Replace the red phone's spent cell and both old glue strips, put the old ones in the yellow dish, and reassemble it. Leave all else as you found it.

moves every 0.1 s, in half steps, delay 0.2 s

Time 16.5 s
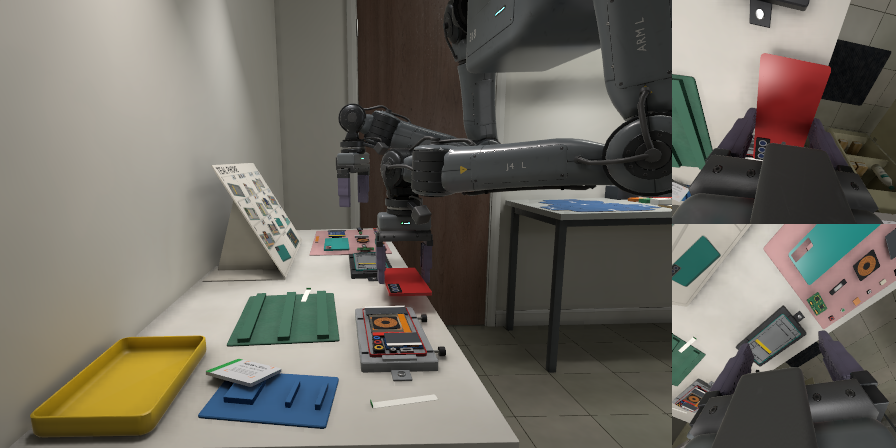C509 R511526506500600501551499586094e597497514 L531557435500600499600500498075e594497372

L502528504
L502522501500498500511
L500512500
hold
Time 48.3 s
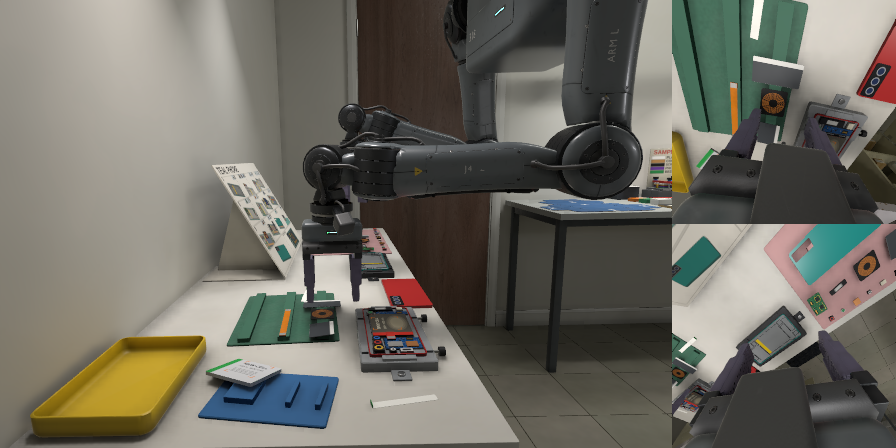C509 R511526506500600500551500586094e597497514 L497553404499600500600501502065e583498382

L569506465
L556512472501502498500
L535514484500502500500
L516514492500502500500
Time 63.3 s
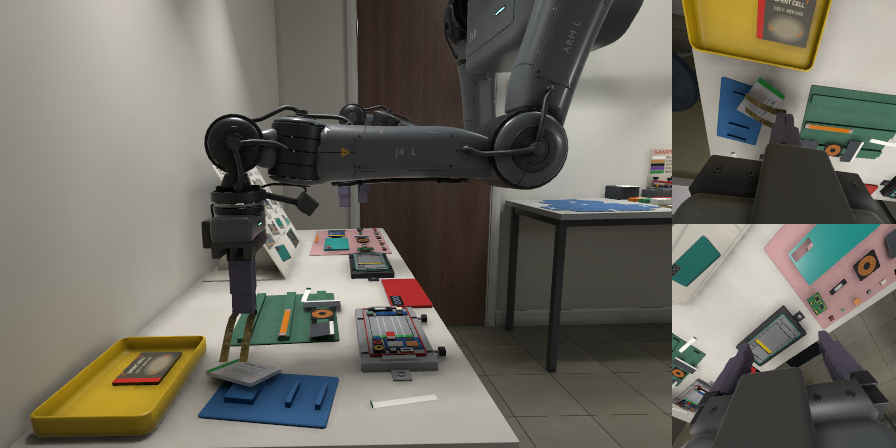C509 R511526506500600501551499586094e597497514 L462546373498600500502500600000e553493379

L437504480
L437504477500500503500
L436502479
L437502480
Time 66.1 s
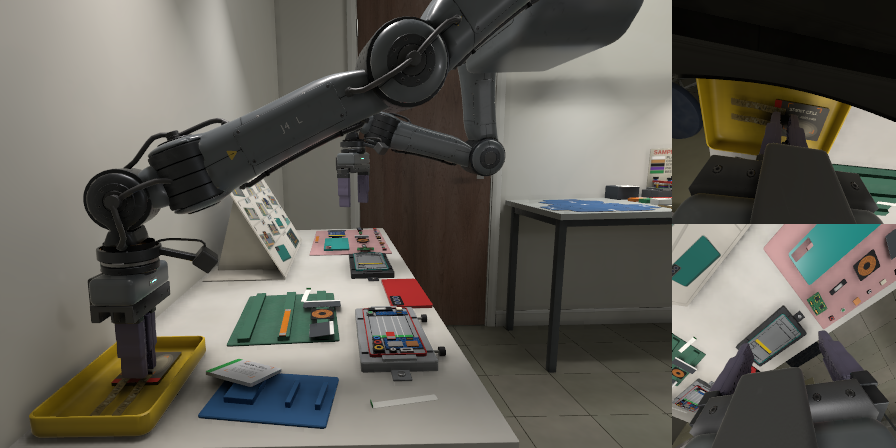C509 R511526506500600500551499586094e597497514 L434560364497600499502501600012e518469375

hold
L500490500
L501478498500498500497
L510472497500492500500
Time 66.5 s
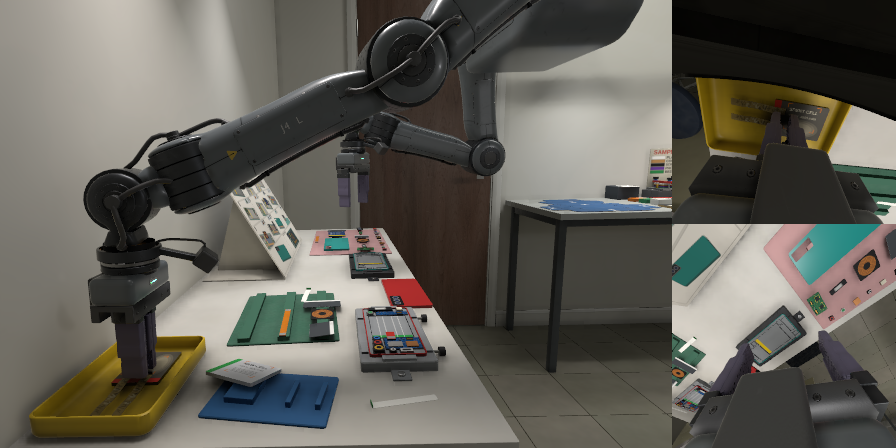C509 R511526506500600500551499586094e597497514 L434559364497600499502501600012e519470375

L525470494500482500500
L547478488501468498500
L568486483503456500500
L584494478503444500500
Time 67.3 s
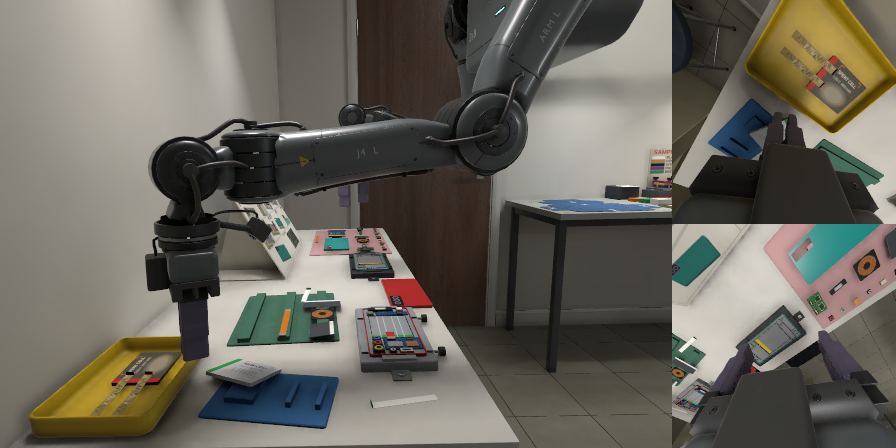C509 R511526506500600500551499586094e597497514 L457552358497600500450499586008e543489377

L604500471500428497500
L604502471500428497500
L603502473501428498500
L596504475501432498500
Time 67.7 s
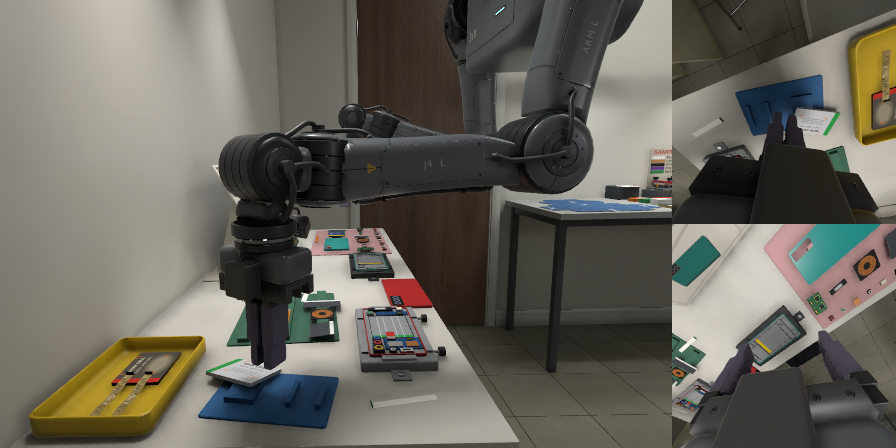C509 R511526506500600500551500586094e597497514 L483552351498600500408499540008e567497375

L587506478500438497500
L570514480500450497500
L554522485501464498500
L530524493501478498500
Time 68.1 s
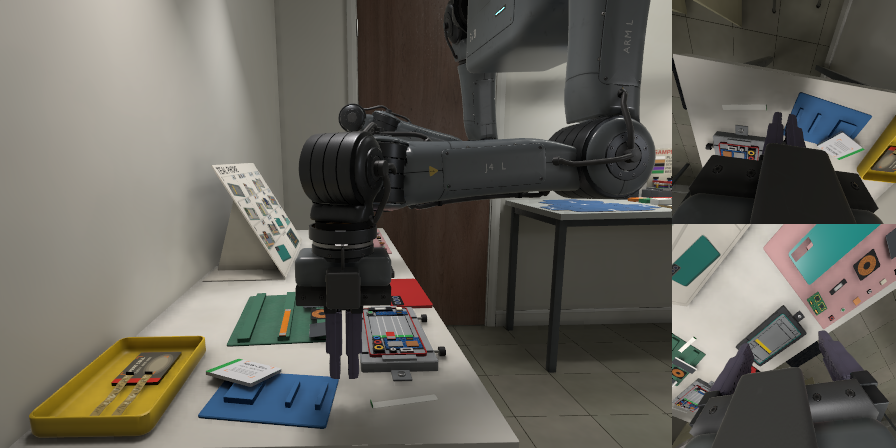C509 R511526506500600500551500586094e597497514 L502554346499600500400499494008e582498374

L512522497
L502514497498498499500
hold
L500500500
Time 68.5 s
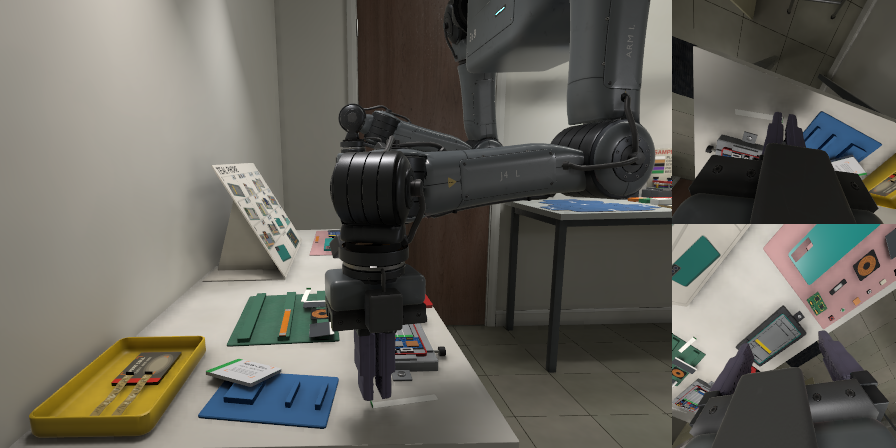C509 R511526506500600500551499586094e597497514 L506558345500600500401500484008e583498378

hold
hold
hold
L497500510
L496502522
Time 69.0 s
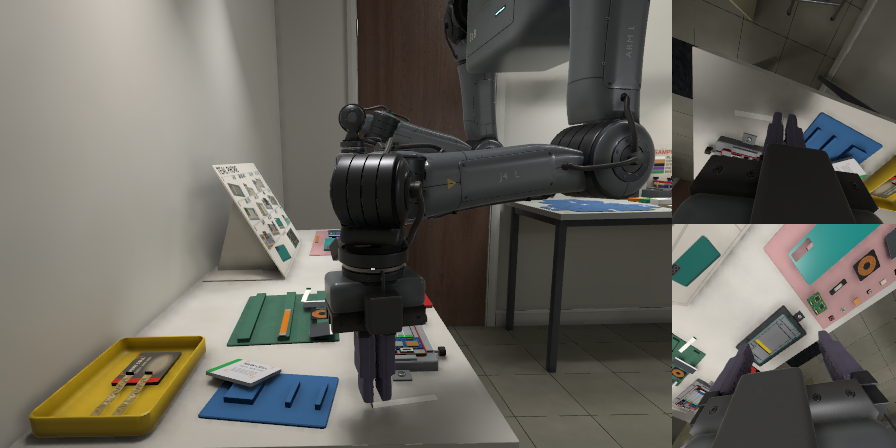C509 R511526506500600500551499586094e597497514 L506558345500600500401500484008e583498378

L496510522
L497518518
L497522508
L498520503
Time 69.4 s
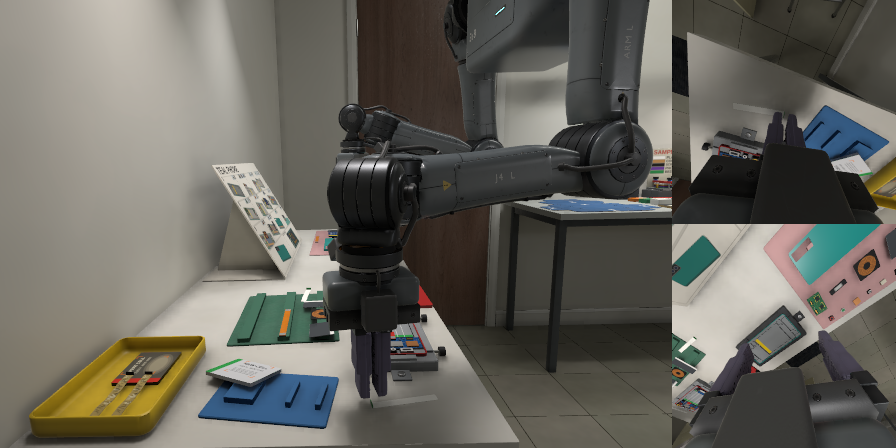C509 R511526506500600500551499586094e597497514 L505560349500600500401500484008e583498380

L500512500
hold
hold
L500500500500500500492
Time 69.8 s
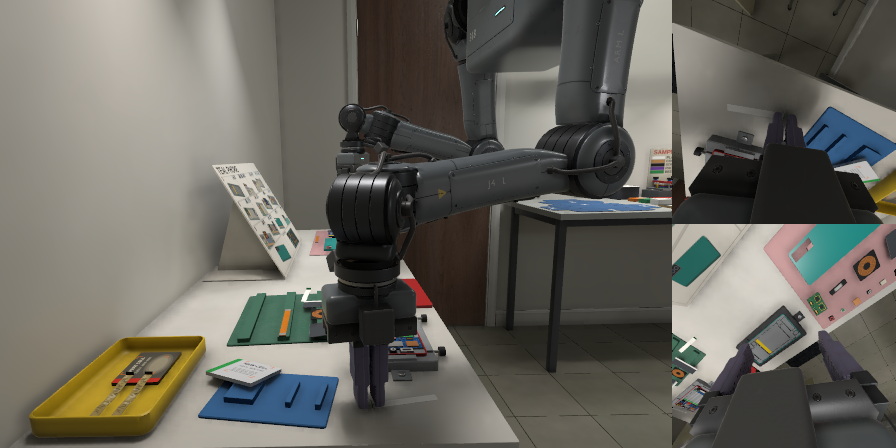C509 R511526506500600501551499586094e597497514 L505563350500600500401500484008e581498383

hold
hold
hold
hold
hold
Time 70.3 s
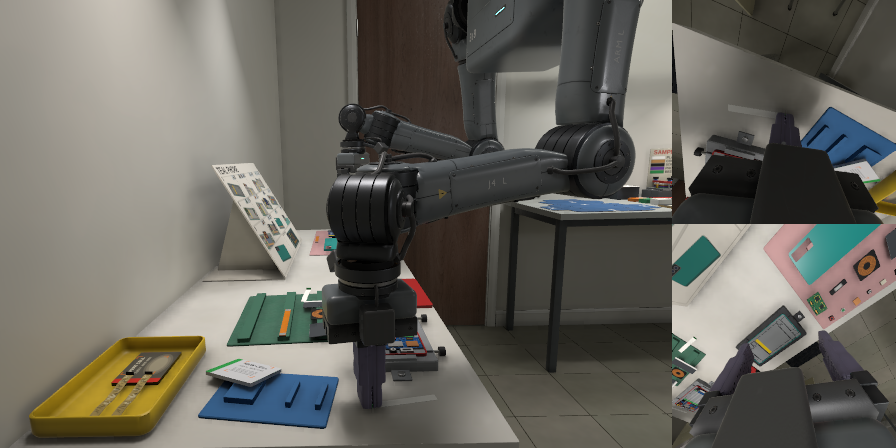C509 R511526506500600500551499586094e597497514 L505563350500600500401500484000e582498384

L503492500
L506484499
L512476501
L518470503
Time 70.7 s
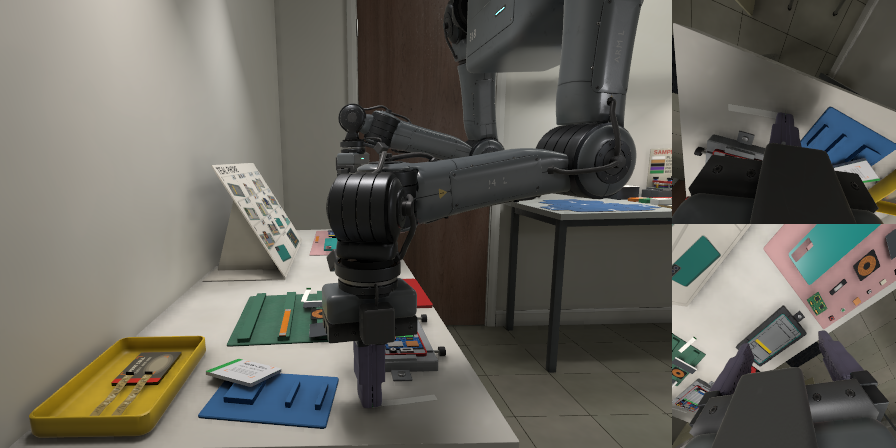C509 R511526506500600500551499586094e597497514 L506562350500600500401500484000e583498382

L523464502
L523462502e532496451
L521464506500504500500e528494453
L519470512500510500500
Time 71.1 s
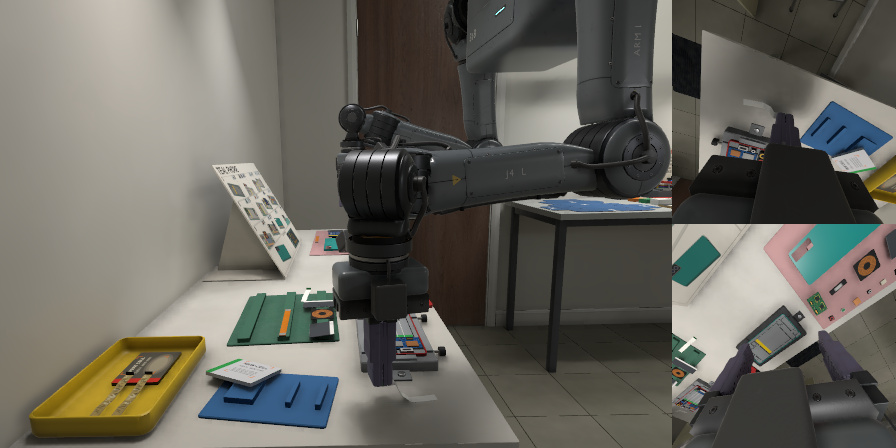C509 R511526506500600500551499586094e597497514 L510555351500600500401500484000e590498373

L512482524500520500500
L505492536501532498500
L503494550501548498500
L504494558500560500500
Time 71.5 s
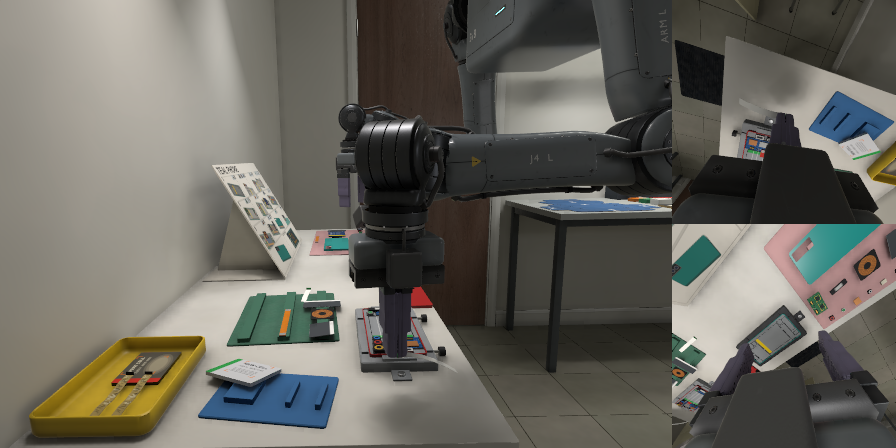C509 R511526506500600500551500586094e597497514 L513550355500600500400500496000e595496368

L503492565500566500500
L504492571500568500500
L503492572502570501500
L503492572502570501500
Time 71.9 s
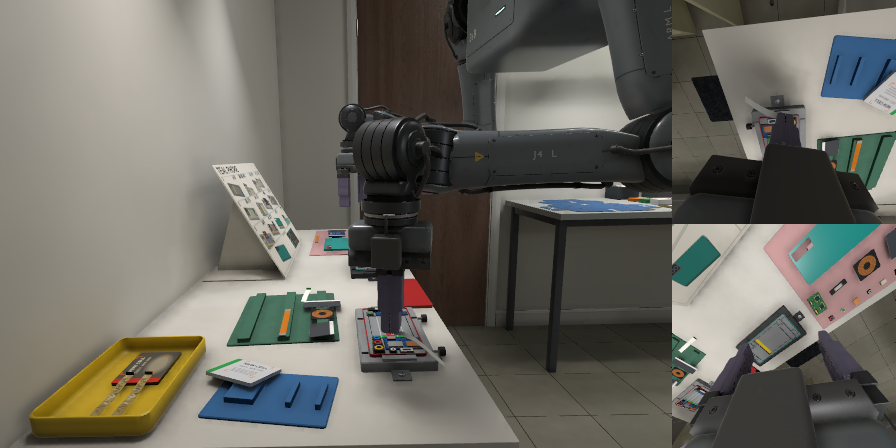C509 R511526506500600500551499586094e597497514 L514548368500600500409501541000e599495366

L504492571500570500500
L504492571500570500500
L503492570501570498500
L504492568503566500500
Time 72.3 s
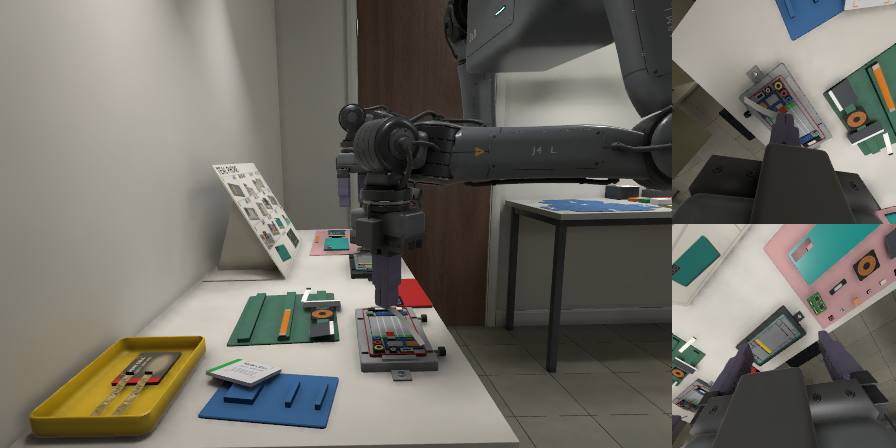C509 R511526506500600501551499586094e597497514 L515546384500600499443501582000e599495365

L504496561502558501500
L503502550500548500500
L502512534500534500500
L500520520503520500500
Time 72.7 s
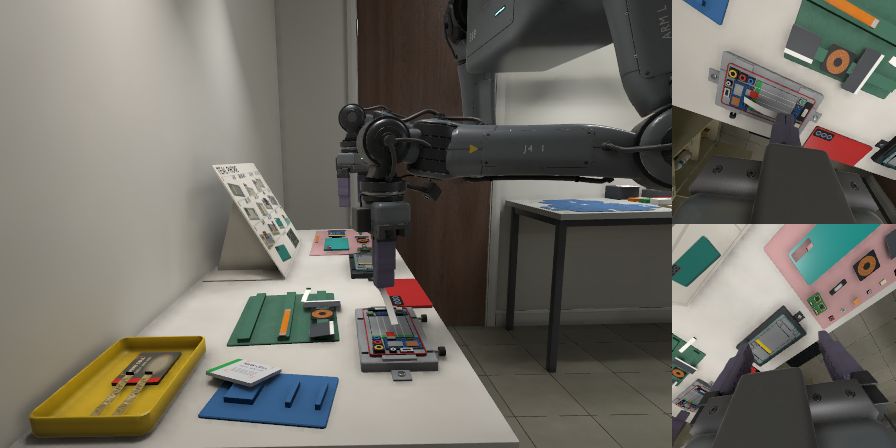C509 R511526506500600501551499586094e597497514 L516545398500600500488500599000e597495365

L501522508501508498500
L503520502500502500500
L500512500
hold
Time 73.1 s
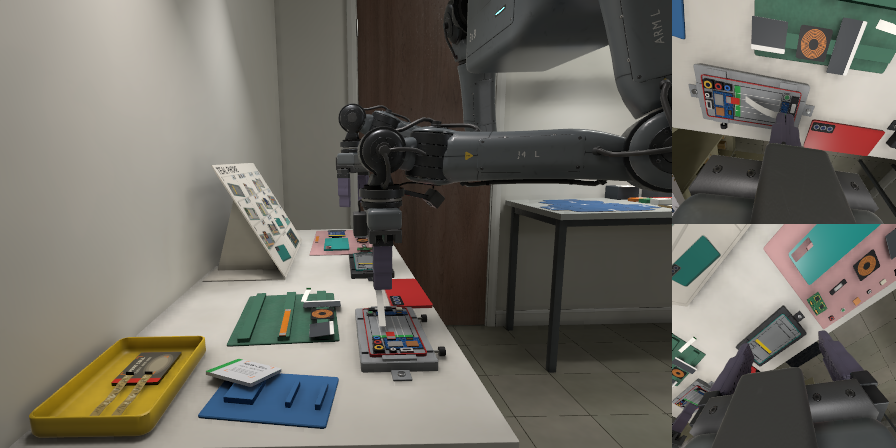C509 R511526506500600501551499586094e597497514 L516549402500600500502500600000e598496368

hold
hold
hold
L500506497
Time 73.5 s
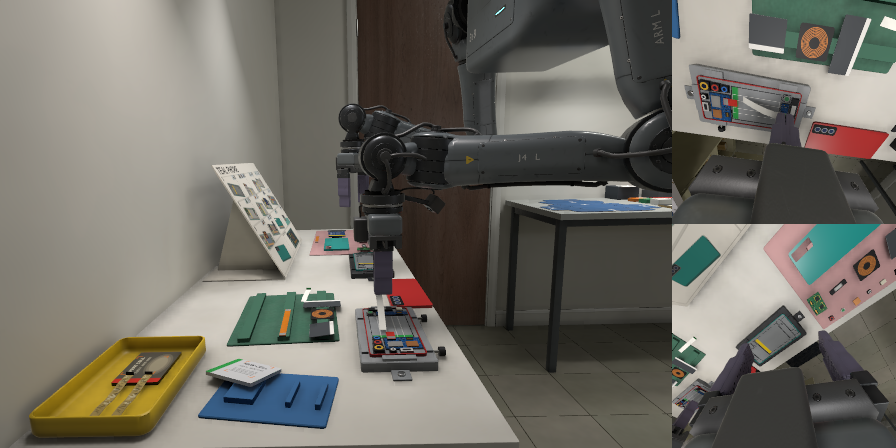C509 R511526506500600500551499586094e597497514 L516550402500600500502500600000e598496368

L499512494
L500514490
L501512486
L501514488
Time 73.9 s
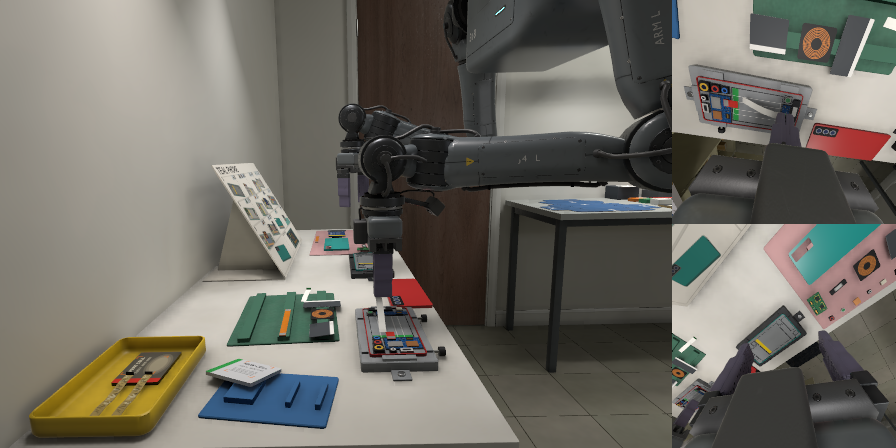C509 R511526506500600500551499586094e597497514 L516552401500600500502500600000e599496369

L499518494
L500520500
L500518503
L500516503
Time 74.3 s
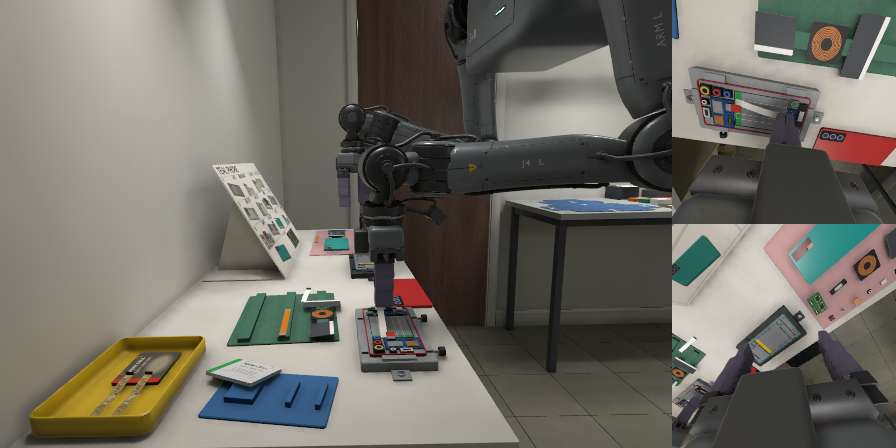C509 R511526506500600500551499586094e597497514 L516555399500600500502500600000e600496372

L499510502
L499506502
hold
hold
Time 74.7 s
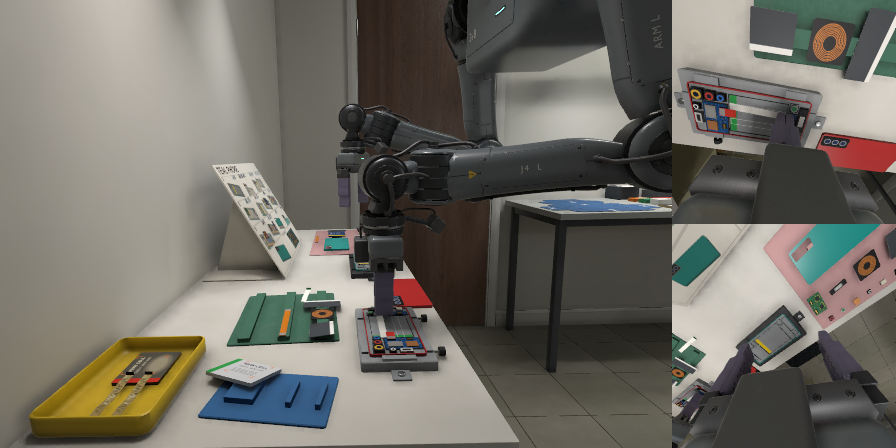C509 R511526506500600500551499586094e597497514 L516558400500600500502500600000e600496373

hold
hold
hold
L499498502
hold
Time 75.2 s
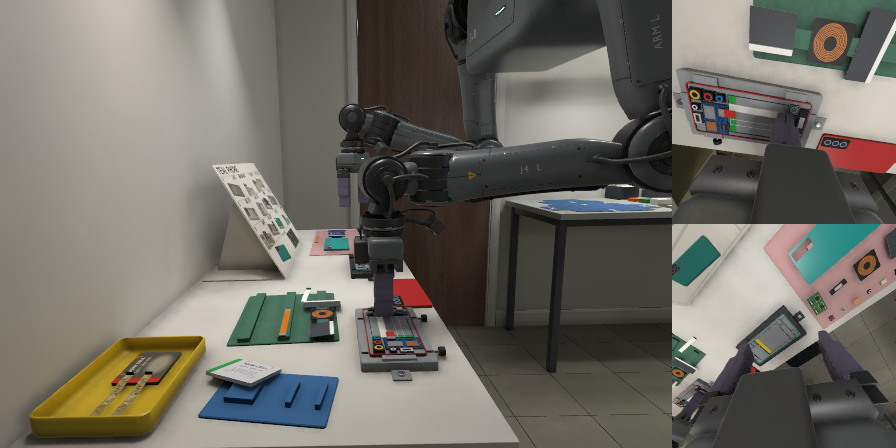C509 R511526506500600500551499586094e597497514 L516559400500600500502500600000e600496373

hold
hold
L502502501
L502504501500500500510
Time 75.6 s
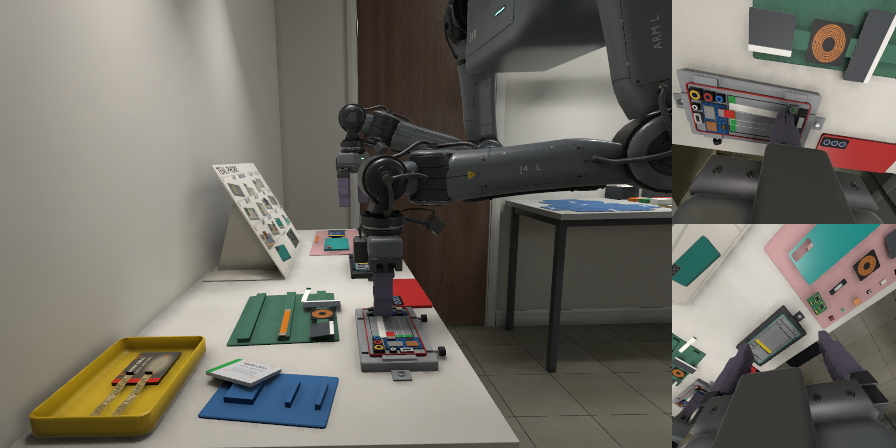C509 R511526506500600500551499586094e597497514 L516558400500600500502500600000e600496373

L500502500500500500508
hold
L500500500
hold
